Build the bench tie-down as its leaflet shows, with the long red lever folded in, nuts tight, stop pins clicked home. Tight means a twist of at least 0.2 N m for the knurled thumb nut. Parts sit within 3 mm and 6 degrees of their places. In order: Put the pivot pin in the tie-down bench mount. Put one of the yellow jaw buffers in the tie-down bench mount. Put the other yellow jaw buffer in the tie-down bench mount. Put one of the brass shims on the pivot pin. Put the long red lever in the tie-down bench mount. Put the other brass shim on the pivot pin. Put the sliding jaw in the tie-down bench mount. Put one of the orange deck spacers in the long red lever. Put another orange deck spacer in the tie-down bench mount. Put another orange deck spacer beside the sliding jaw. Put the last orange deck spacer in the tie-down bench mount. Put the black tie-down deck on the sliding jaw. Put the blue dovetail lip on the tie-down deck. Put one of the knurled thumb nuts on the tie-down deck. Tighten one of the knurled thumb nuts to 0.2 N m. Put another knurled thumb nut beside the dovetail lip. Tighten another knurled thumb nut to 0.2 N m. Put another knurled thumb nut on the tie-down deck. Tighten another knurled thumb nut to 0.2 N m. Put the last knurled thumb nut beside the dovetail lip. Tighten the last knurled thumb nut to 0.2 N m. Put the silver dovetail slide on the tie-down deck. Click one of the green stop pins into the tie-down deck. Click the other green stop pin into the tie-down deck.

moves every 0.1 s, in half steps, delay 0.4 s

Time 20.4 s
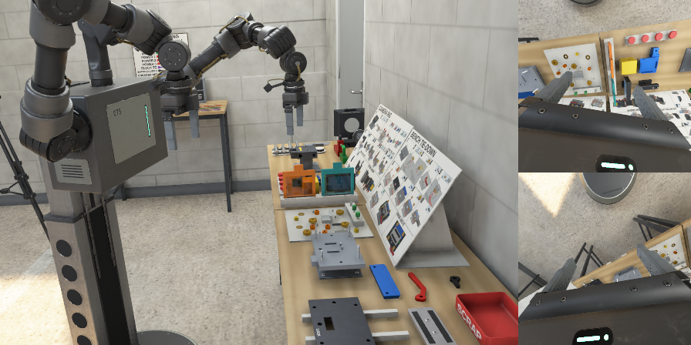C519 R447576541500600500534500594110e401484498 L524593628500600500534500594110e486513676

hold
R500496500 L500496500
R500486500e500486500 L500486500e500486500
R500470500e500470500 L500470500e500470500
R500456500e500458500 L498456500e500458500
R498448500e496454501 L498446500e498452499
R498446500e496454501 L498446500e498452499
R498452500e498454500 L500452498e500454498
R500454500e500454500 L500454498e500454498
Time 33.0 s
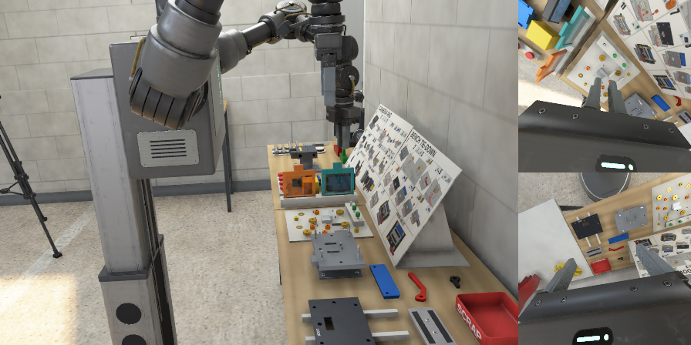C519 R532545488500600500513500599100e505451433 L559605603500600500550500414014e525508645

R509556475500578500469e533528492 L517610519
R511558477500578500500e535532490 L515584513
R510558475500576500500e533532490 L510556508
R510556475500576500500e539544483 L507526503
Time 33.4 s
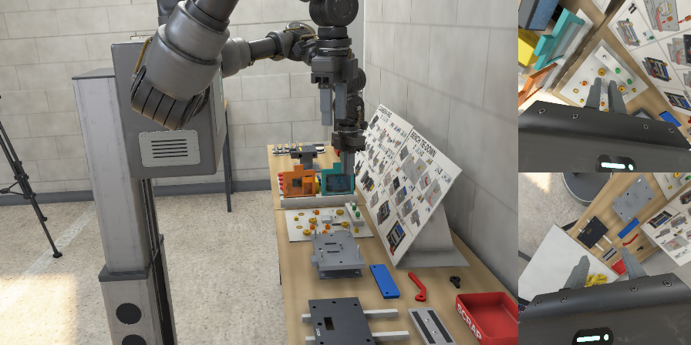C519 R534556484500600500559500581050e512457430 L564629608499600500550501414014e529526645

R509556475500578498500e543554475
R509556475500576498500e540552478 L500498500
R509556475500576498500e535548481
R509556477500576500500e537558475
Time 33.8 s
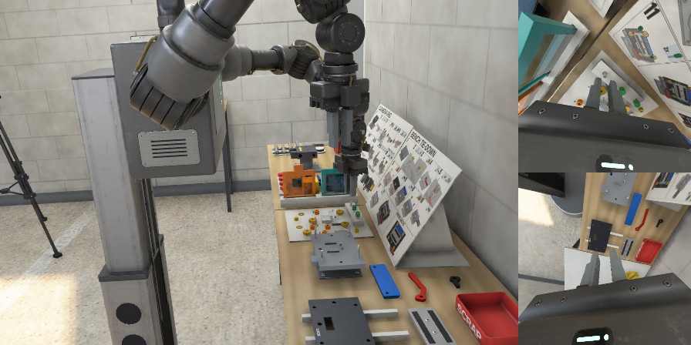C519 R536568479499600500592501539019e518463429 L567647611499600500550500414014e531538642

R509556477500576500500e535560475
R511556477500578500500e531558476
R510556475500576500500e529566475
R510556475500576500500e525564474
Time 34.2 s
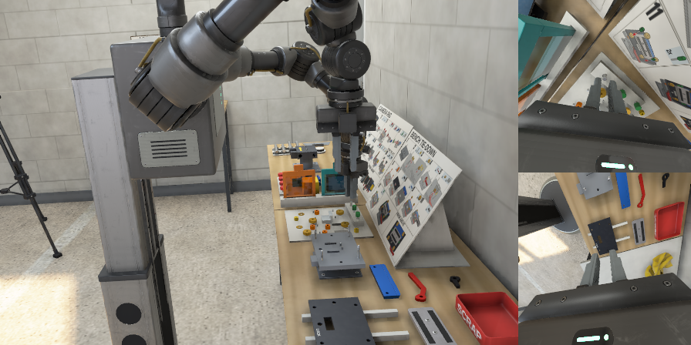C519 R538579474500600500599500487019e526473424 L567648611500600500550500414014e531539642

R509556475500576498500e521560476
R509556477500576498500
R509556477500576500500e516566474
R511556477500578500500e513570470
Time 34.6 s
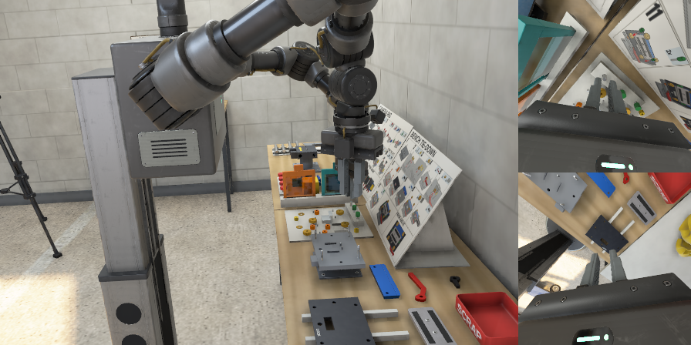C519 R540591470500600500578500438019e533486419 L567648611500600500550500414014e531539642

R510558475500578500500e509560477
R510558475500576500500
R509556475500576500500e504560481
R509556477500576498500e502570473
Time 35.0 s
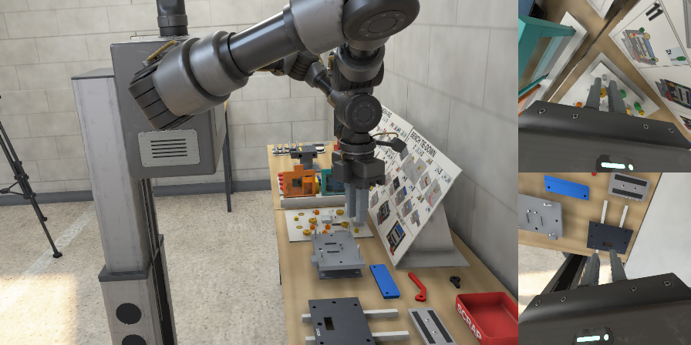C519 R542602465500600500536500407019e537498414 L567648611500600500550500414014e532539642

R509556477500578498500
R511558477500578500500
R510556475500576500500
R510558475500576500500
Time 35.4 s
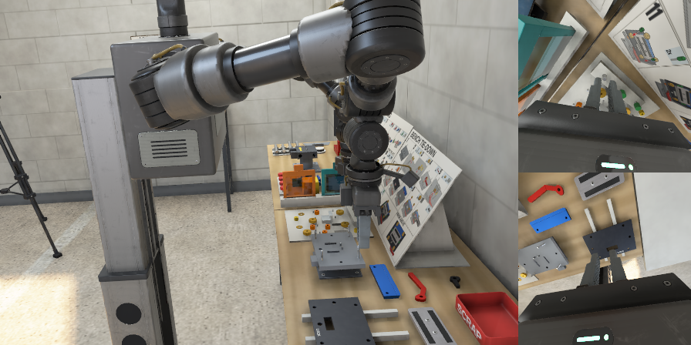C519 R544614460500600500484500401019e538510410 L567648611500600500550500414014e531539642

R509556477500576500500
R509554479500574500500
R509550479500568498500e496534491
R508538482500554498500e495528495
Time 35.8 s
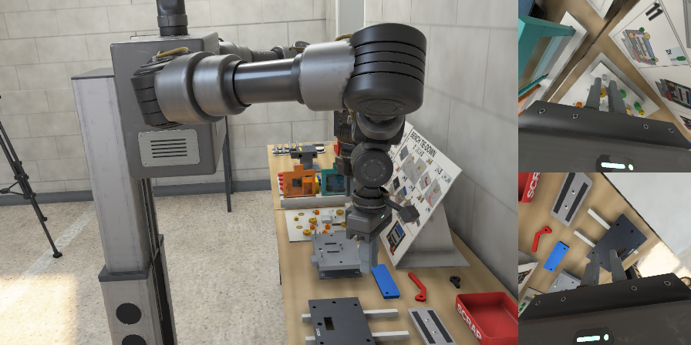C519 R546625455500600500435500424019e538522405 L567648611500600500550500414014e532539642

R504524489500536500500e497516497
R501512496e497512497
Re500506502
hold
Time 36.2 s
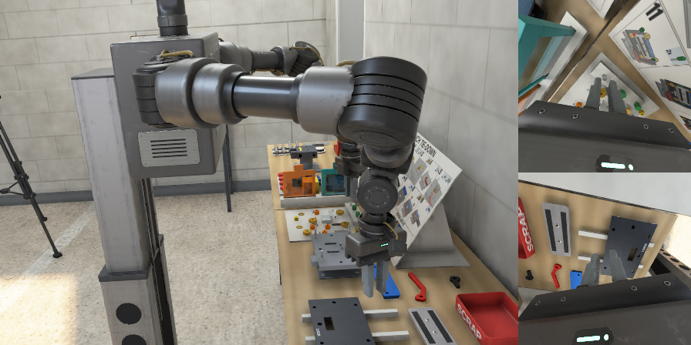C519 R548636451500600500406500465019e537532402 L567648611500600500550500414014e531539642

R498500500500500500500
hold
hold
L500508500500498500500
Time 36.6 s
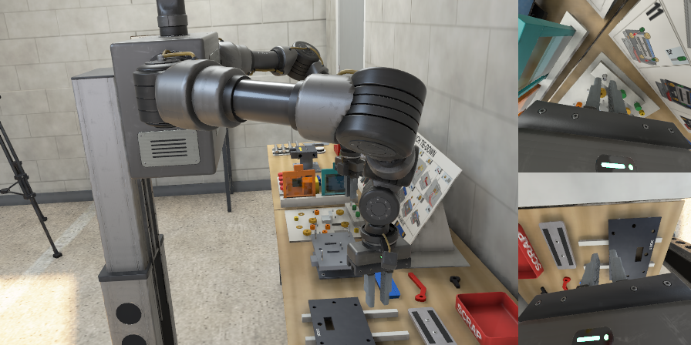C519 R549640449500600500402500481019e536534402 L567648611500600500550500414014e532539642

L500518500
L500526500e498530499
L498530500e496536499
L499526502e496528499
L500518502
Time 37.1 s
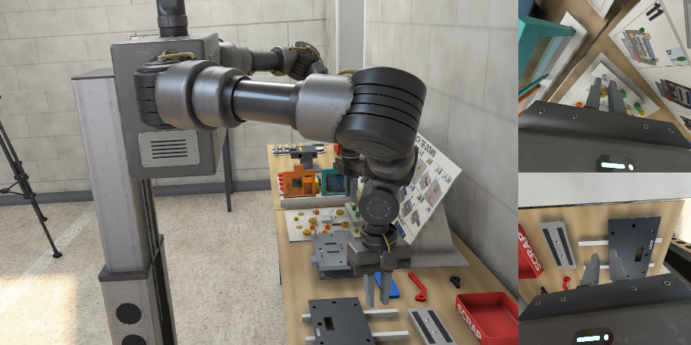C519 R549640449500600500402500481019e536534402 L567649611500600500551500414014e532539642

hold
hold
hold
L498500500500500500486
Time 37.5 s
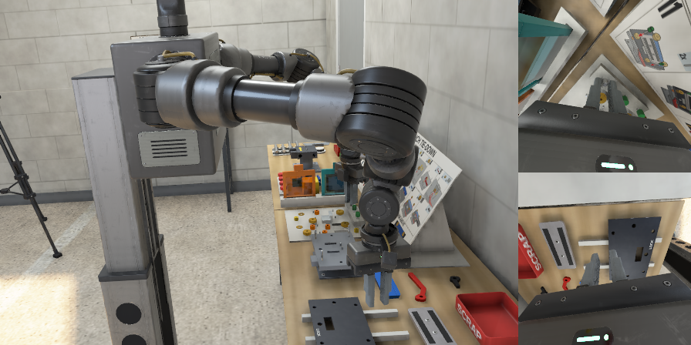C519 R549640449500600500402500481019e536534402 L567654611500600500551500414014e531545641

hold
hold
hold
hold
hold
